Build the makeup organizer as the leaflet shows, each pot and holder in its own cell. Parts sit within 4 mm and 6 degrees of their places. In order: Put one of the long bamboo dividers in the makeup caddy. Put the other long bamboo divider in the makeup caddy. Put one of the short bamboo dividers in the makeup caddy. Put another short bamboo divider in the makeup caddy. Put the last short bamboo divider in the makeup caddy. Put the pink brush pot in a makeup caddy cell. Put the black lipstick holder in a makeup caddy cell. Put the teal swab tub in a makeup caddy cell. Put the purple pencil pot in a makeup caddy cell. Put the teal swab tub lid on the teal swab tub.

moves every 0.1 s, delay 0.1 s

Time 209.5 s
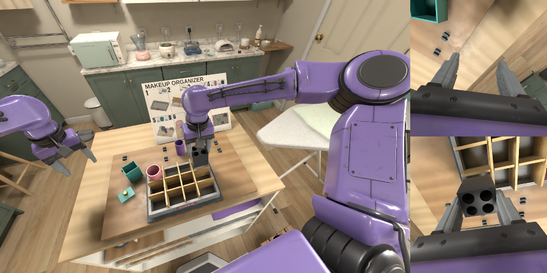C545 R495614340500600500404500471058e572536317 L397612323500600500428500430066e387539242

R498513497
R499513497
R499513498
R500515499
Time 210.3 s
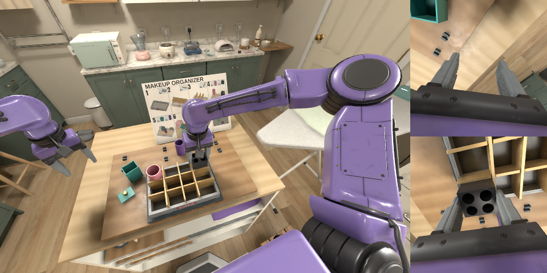C545 R495623339500600500404500471058e570539319 L397612323500600500428500430066e387539242

R501514501
R500508500
hold
hold
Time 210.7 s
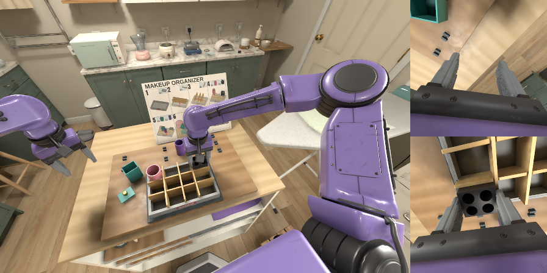C545 R495628340500600500404500471058e570541321 L397611323500600500428500430066e387539242

hold
R500501500500500500513
R500499500 L501500500
R500491500 L506502502
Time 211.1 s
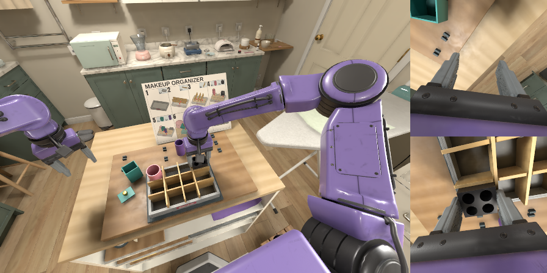C545 R495629340500600500404500471071e570541321 L397611323500600500428500430066e387539242

R500481502 L514504504
R500471513 L527508508
R499465527500500500492 L539512511
R499467544e496501502 L549515515e517498526
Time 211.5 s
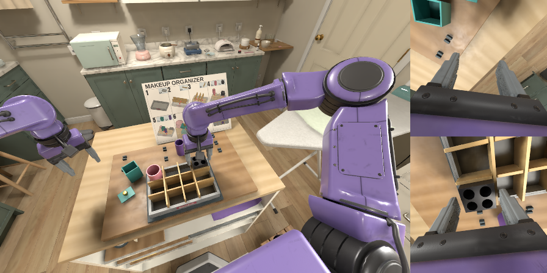C545 R495625340500600500404500471071e571539320 L400612324500600500428500430066e389539244

R499473556500500500492e490507507 L554517517e520500529
R499481561e485512511 L554517517e521501530
R499487559 L549516516e522501528
R499491547 L539512512
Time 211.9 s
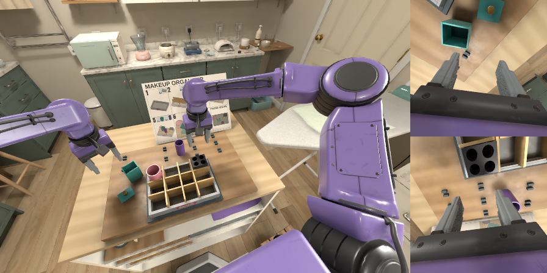C545 R494614356500600500404500471058e568540321 L417618329500600500428499430066e395538252

R499494534 L527508508
R499496519 L516505504
R499498509501500500497
hold
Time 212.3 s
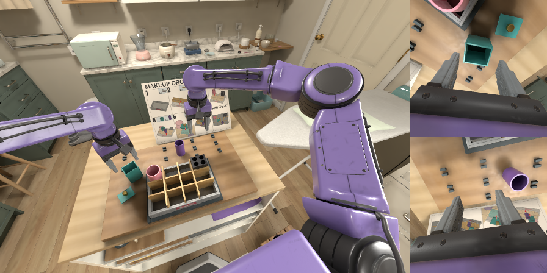C545 R494612369500600500404500471058e563543323 L428621333500600500428500430066e400538258

hold
hold
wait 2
L500504500
L500510500
